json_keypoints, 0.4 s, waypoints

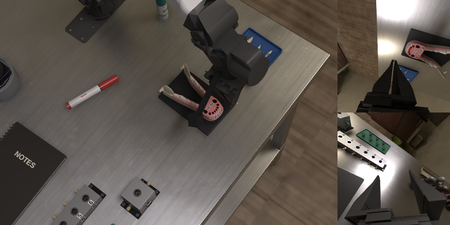R 275 -311 130, 86 8 -51, 41 -70 58, 75. L 490 254 91, 23 19 -95, -97 5 -23, 5. Camera 749 -150 1166, -30 26 -92, 78 62 -8
{"right": {"points": [171.8, -320.8, 190.2, 255.3, -277.2, 101.9, 294.3, -344.0, 157.1]}, "left": {"points": [462.2, 230.4, 206.0, 477.7, 254.1, 88.7, 501.9, 253.0, 94.3]}}

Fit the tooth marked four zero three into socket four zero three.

{"right": {"points": [171.8, -320.7, 190.1, 255.3, -277.2, 101.9, 294.3, -343.9, 157.1]}, "left": {"points": [449.8, 263.6, 213.8, 466.6, 244.0, 96.0, 489.1, 249.4, 100.7]}}
